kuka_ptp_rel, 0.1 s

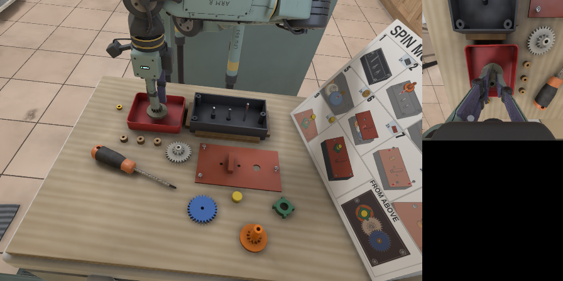R joints -63 110 67 123 60 97 20, 577 -33 80, 0 0 -100, 100 5 0, 13. Torso joints 562. Base. Camera 1032 135 516, -63 -3 -78, -14 99 7

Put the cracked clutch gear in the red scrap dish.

PTP_REL {A1 0.07, A2 -0.21, A3 0.45, A4 0.22, A5 0.37, A6 -0.24, A7 -0.06}
GRIP(29.5)
